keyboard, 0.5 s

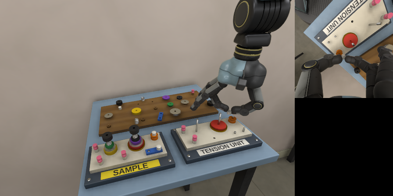R 239 313 426, -5 100 3, -87 -6 50, 6, tips 0 -16 158, 30 106 171, 0 13 160, -30 105 171. Base. Camera 382, -4 50 87, 100 8 0

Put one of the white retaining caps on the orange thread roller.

> d10 f3 s3 e2 x6
